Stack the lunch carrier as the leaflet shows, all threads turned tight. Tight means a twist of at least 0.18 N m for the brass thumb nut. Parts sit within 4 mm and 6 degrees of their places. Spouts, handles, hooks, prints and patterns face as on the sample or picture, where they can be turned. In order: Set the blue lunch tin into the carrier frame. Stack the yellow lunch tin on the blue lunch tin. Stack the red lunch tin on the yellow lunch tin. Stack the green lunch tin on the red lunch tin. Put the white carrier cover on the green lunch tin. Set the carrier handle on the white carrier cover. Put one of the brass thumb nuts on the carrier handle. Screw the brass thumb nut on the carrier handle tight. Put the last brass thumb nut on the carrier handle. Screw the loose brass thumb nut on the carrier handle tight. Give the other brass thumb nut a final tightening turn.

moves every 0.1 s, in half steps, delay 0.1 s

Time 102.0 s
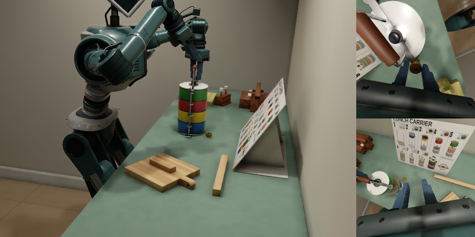C519 R519562589556580519532501405029e457557523 L522594660500600500432500574030e523548735

L500500500500384500500e492478503
L500500500501384498500
L500500500501384498500
L500500500500384500500
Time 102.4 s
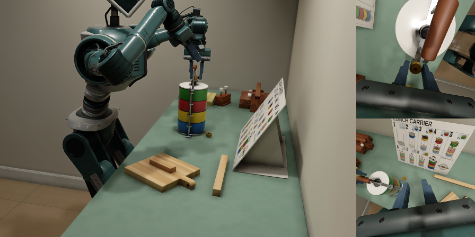C519 R519562589556580519532501405029e457557523 L522595660500600500400500500030e522544735

L500500500500384500500e490474502
L500498500500382500500
L500498500501384498500
L500500500501384498500
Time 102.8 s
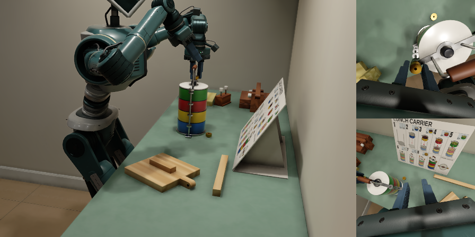C519 R519561589556580519532501405029e457557523 L522594660500600500441500419030e520538735

L500502500500384500500
L500500500500384500500e488474501
L500500500500384500500
L500498500501384498500
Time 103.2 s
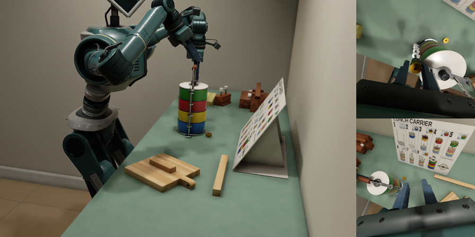C519 R519562589556580519532501405029e457557523 L522595660500600500509500400030e518535735

L500500500500384500500
L500500500500384500500e484470496
L500500500500384500500
L500500500501408498500
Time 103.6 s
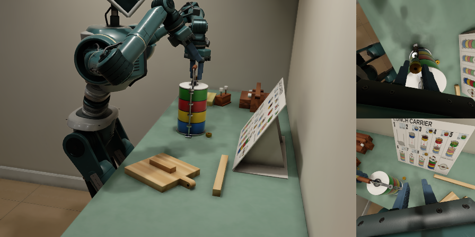C519 R519562589556580519532501405029e457557523 L522595660500600500579500439030e516529734

L500500500500452500500
hold
hold
L500500500500502500487
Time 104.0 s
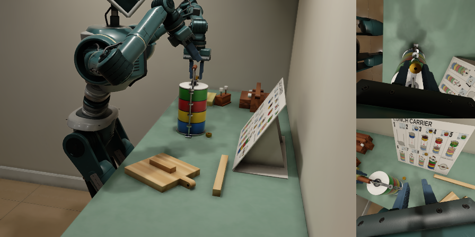C519 R519562589556580519532501405029e457557523 L522594660500600500597500477030e514526734

hold
hold
hold
L500500500500508500500
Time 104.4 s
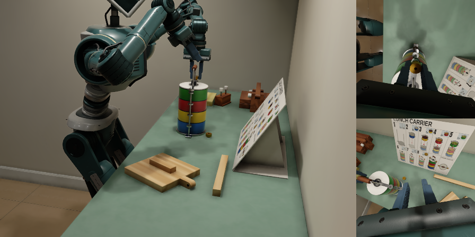C519 R519562589556580519532501405029e457557523 L522594660500600500597500477025e514526734

L500500500500546500500
L500500500500588500500
L500500500500610500500
L500500500500614500500
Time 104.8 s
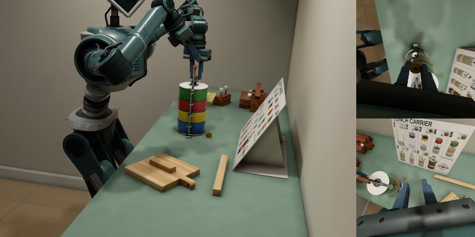C519 R519562589556580519532501405029e457557523 L522594660500600500585500448025e515529734

L500500500500616500500e512522504
L500500500500616500500
L500500500500616500500
L500500500500616500500
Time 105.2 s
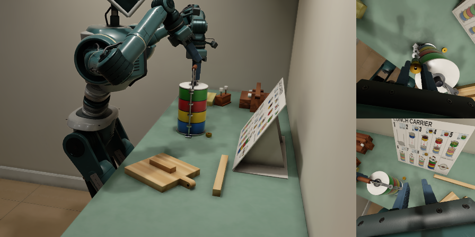C519 R519561589556580519532501405029e457557523 L522595660500600500510500400025e519535735

L500500500500616500500e508520502
L500500500500616500500
L500500500500616500500
L500500500499616502500
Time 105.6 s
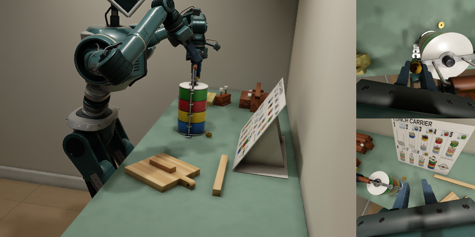C519 R519562589556580519532501405029e457557523 L522595660500600500441500419025e520539735

L500500500499616502500e506518501
L500500500502616501500
L500500500502616501500
L500500500501616503500
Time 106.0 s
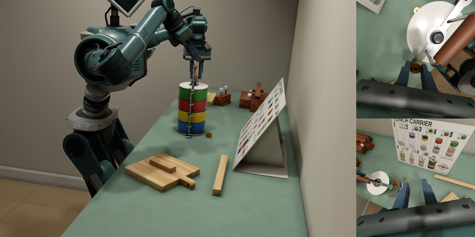C519 R519561589556580519532501405029e457557523 L522595660500600500401500489025e522543735

L500500500502616501500
L500500500502616501500e506516497
L498500499501616503500
L498500499502616501500
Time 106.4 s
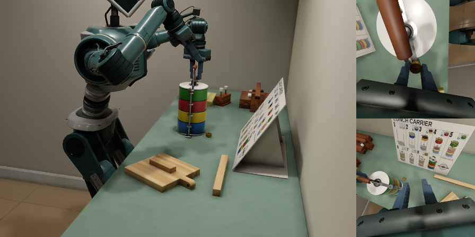C519 R519561589556580519532501405029e457557523 L522595660500600500424501565025e523548735

L498500499502616501500
L500500500502616501500e505514496
L500500500502616501500
L500500500502616501500
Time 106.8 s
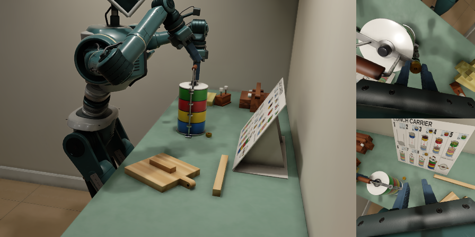C519 R519562589556580519532501405029e457557523 L522595660500600499507501600025e524553735

L500500500502616501500
L500500500502616501500e504510493
L500500500503616499500
L500500500503608499510
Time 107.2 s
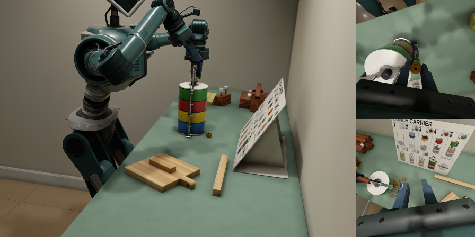C519 R519562589556580519532501405029e457557523 L522595660500600499571501570025e525555734

L500500500503570499505
hold
L500500500500506500500
L500500500500492500500
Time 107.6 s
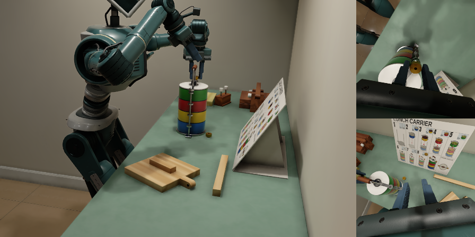C519 R519561589556580519532501405029e457557523 L522595660500600500597500525030e526557733

L500500500500454500500
L500500500500412500500
L500500500500388500500e495480504
L500500500500384500500
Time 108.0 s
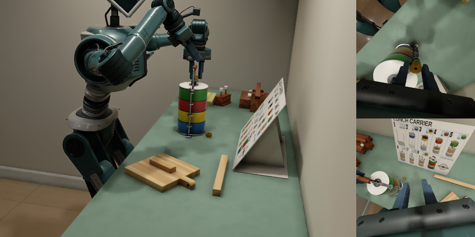C519 R519562589556580519532501405029e457557523 L522595660500600500585500553030e526557733

L500500500500384500500
L500500500500384500500
L500500500501384498500e495478502
L500500500500384500500
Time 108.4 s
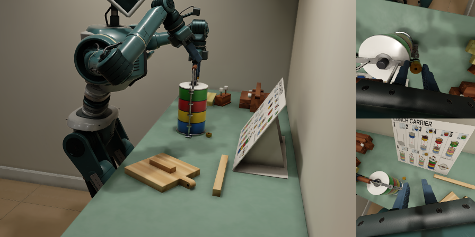C519 R519562589556580519532501405029e457557523 L522595660500600500518500598030e525553734

L500500500500384500500
L500500500500384500500
L500500500500384500500e492474503
L500500500500382500500
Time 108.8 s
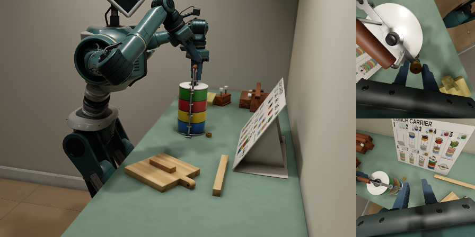C519 R519562589556580519532501405029e457557523 L522595660500600500440500580030e524549734

L499498502501384498500
L500500500501384498500
L500500500500384500500
L500500500498384499500
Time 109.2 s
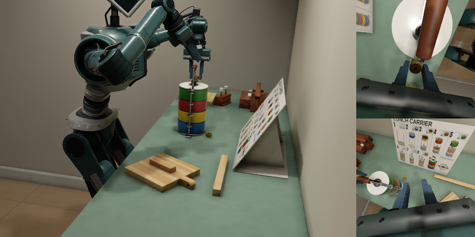C519 R519562589556580519532501405029e457557523 L522595660500600500400500499030e522544735

L500500500500384500500e490476502
L500500500500384500500
L500498500501384498500
L500500500501384498500
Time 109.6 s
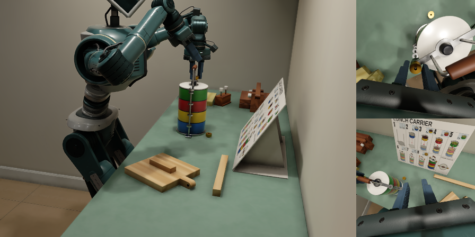C519 R519562589556580519532501405029e457557523 L522595660500600500433500426030e520539735

L500500500500384500500e489474499
L500500500500384500500
L500500500500384500500
L498500499500384500500
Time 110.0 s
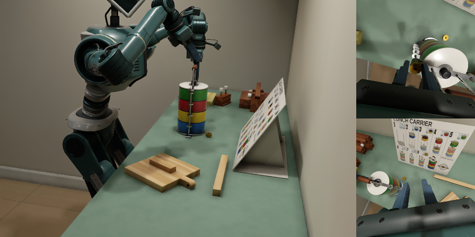C519 R519561589556580519532501405029e457557523 L522595660500600500499500400030e518535735

L500500500500384500500
L500500500500384500500e487470495
L500500500501384498500
L500500500501392498500
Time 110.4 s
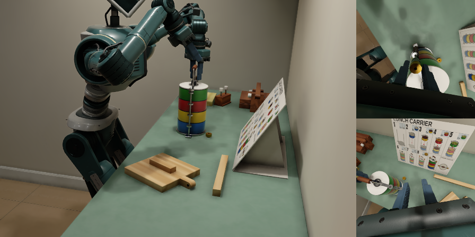C519 R519562589556580519532501405029e457557523 L522595660500600500573500432030e516531735

L500500500500430500500
L500500500500472500500
L500500500
L500500500500500500500
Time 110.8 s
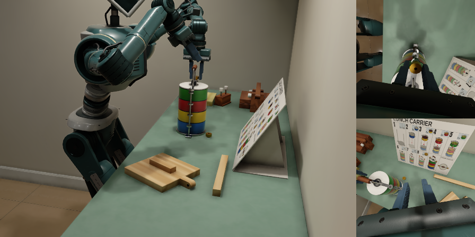C519 R519562589556580519532501405029e457557523 L522595660500600500597500478030e514527734

L500498500500500500487
hold
L500498500500508500500
L500498500500544500500
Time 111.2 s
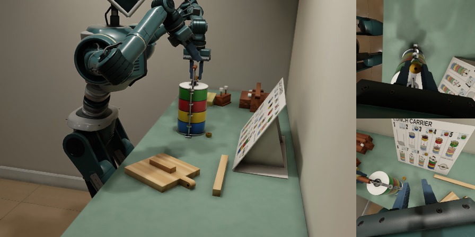C519 R519562589556580519532501405029e457557523 L522595660500600500597500478025e514527734

L500498500499582502500
L500498500499604502500
L500498500500608500500e509520505
L500498500500608500500
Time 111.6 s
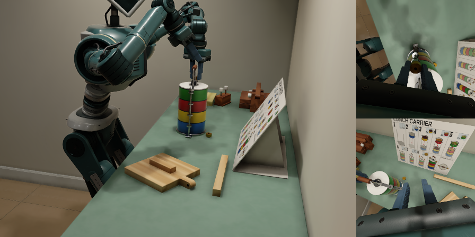C519 R519562589556580519532501405029e457557523 L522595660500600500576500435025e516531735

L500498500500608500500
L500498500500608500500
L500498500502608501500
L500498500502608501500e509518500
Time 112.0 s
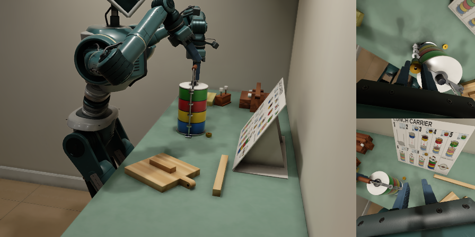C519 R519561589556580519532501405029e457557523 L522595660500600500509500400025e518536735

L500498500502608501500
L500498500502608501500
L500498500502608501500
L500498500502608501500e507516499
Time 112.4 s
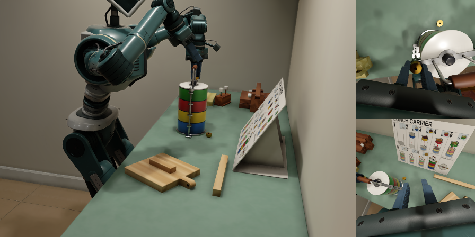C519 R519561589556580519532501405029e457557523 L522595660500600500437500423025e520540736

L500498500502610501500
L500498500502610501500
L500498500502608501500
L500498500502608501500e505512494
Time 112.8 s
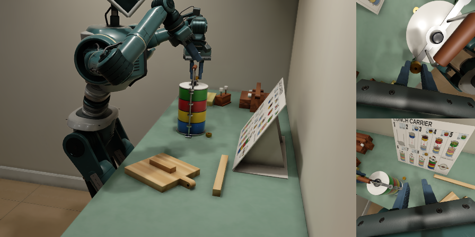C519 R519562589556580519532501405029e457557523 L522595660500600500401500489025e522544735

L500498500502608501500
L500498500502608501500
L500498500502608501500
L500498500502610501500e505512496
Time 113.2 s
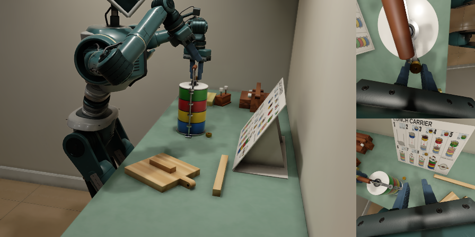C519 R519562589556580519532501405029e457557523 L522595660500600500421500562025e523548735

L500498500502610501500
L500498500500608500500
L500498500500608500500
L500498500502608501500e505510496
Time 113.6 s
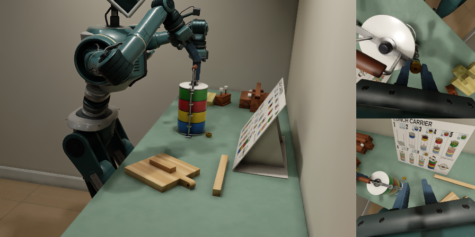C519 R519562589556580519532501405029e457557523 L522595660500600499487501599025e524552735

L500498500500608500500
L500498500500608500500
L500498500500610500500
L500498500500610500500
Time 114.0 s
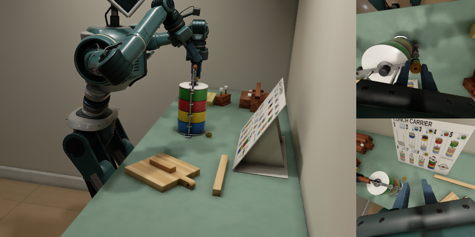C519 R519562589556580519532501405029e457557523 L522595660500600500560500580025e525555734

L500498500500600500510e503510495
L500498500500566500505
hold
hold
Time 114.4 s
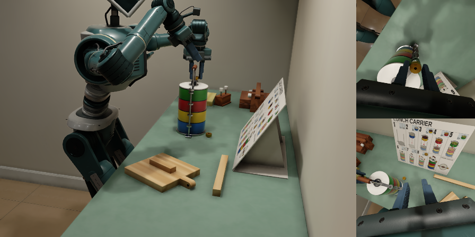C519 R519561589556580519532501405029e457557523 L522595660500600500596500526031e526557733

L500502500500492500500
L500502500500454500500
L500500500500412500500
L500498500500388500500e495480504
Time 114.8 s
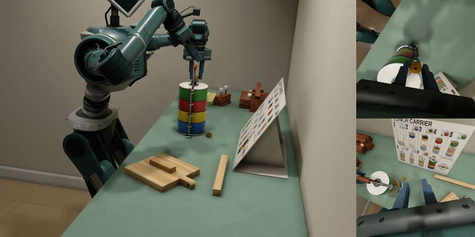C519 R519562589556580519532501405029e457557523 L522595660500600500590500544030e526557733

L500500500500384500500
L500500500500384500500
L499500502500384500500
L500500500500384500500e494476503
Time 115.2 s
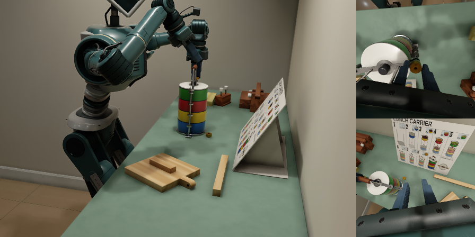C519 R519562589556580519532501405029e457557523 L522595660500600500529500596030e525553734

L500500500500384500500
L500498500500384500500
L500500500500384500500
L500500500500384500500
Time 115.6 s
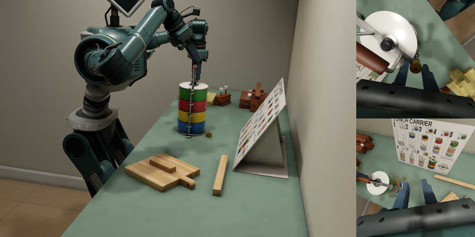C519 R519562589556580519532501405029e457557523 L522595660500600500458500591030e524550735

L500500500500382500500e493478505
L500498500500384500500
L500500500500384500500
L500500500501384498500
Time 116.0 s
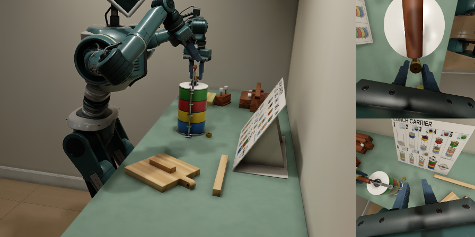C519 R519561589556580519532501405029e457557523 L522595660500600500402500520030e522545735

L500500500501384498500e492476498
L498500499500384500500
L500500500500384500500
L500500500500384500500
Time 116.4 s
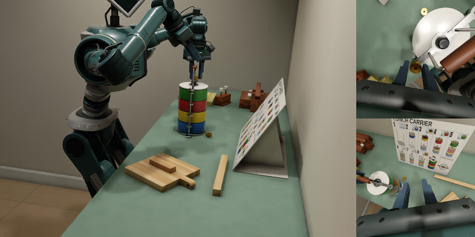C519 R519562589556580519532501405029e457557523 L522595660500600500413500450030e521542735

L500498500501384498500e489472499
L500500500500384500500
L500500500500384500500
L500500500500384500500
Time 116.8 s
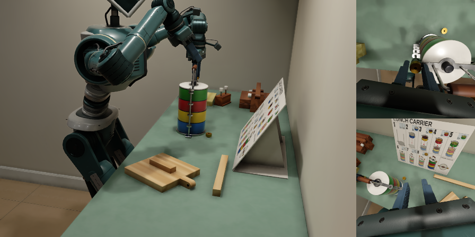C519 R519562589556580519532501405029e457557523 L522595660500600500478500402030e519537735

L500498500501384498500e488472498
L500498500501384498500
L500500500500384500500
L500500500500384500500
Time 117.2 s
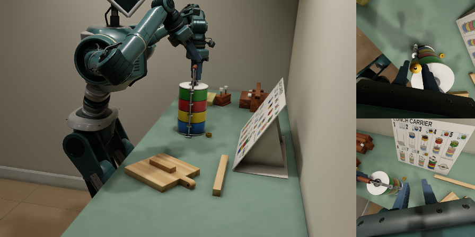C519 R519562589556580519532501405029e457557523 L522594660500600500557500418030e517532735

L500500500500392500500e485470494
L500500500500430500500
L500500500500472500500
hold
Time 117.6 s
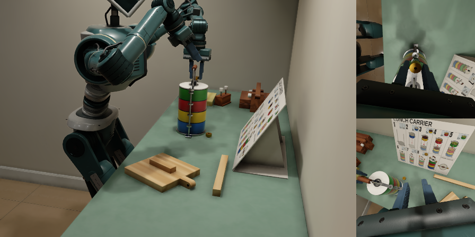C519 R519561589556580519532501405029e457557523 L522594660500600500597500475030e514527734

L500500500500500500500
hold
L500500500500500500487
hold
hold
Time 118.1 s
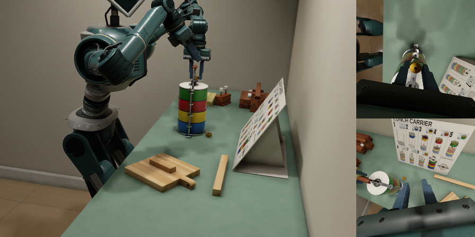C519 R519562589556580519532501405029e457557523 L522595660500600500597500477026e514527734

hold
L500498500500508500500
L500500500500546500500
L500500500500588500500
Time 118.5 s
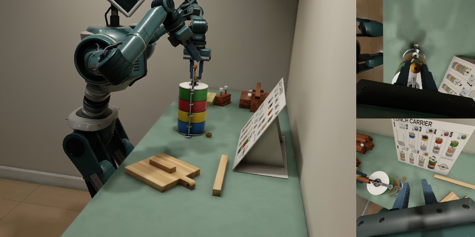C519 R519562589556580519532501405029e457557523 L522595660500600500596500472025e514527734

L500500500500612500500
L500500500500616500500
L500500500500616500500
L500500500500616500500e508520502
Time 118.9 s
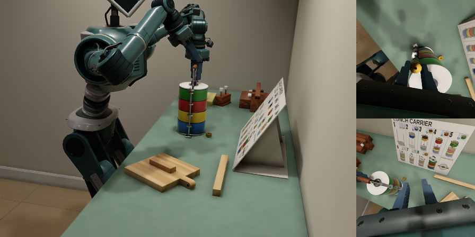C519 R519562589556580519532501405029e457557523 L522595660500600500549500413025e517533735

L500500500500616500500
L500500500500616500500
L500500500499616502500
L500500500499616502500
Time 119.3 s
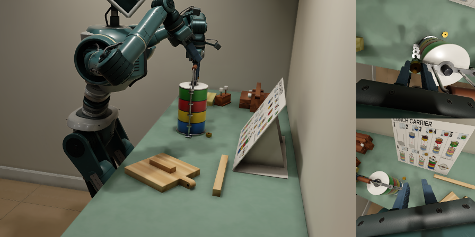C519 R519562589556580519532501405029e457557523 L522595660500600500459500409025e520539735

L500500500502614501500e508516497
L500500500502616501500
L500500500502616501500
L500500500502616501500
